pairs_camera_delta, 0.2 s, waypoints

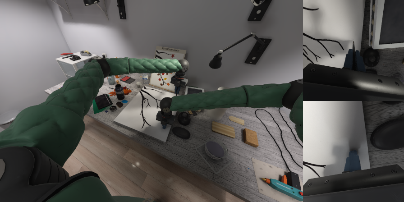R 88 178 728, 0 75 66, 91 27 -31, 0. L 199 -69 827, 0 76 66, 81 38 -44, 7. Base. Head 21 41. Camera 1404, 0 -75 -66

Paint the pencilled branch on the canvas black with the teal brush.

R: position x=+0 y=+3 z=+2 rotation rx=+0.0 ry=+0.1 rz=-0.1 grip=+1 | L: position x=+0 y=+8 z=+6 rotation rx=+0.0 ry=+0.0 rz=+0.1 grip=-7 | base forward=+0 left=+0 turn_left=+0.0
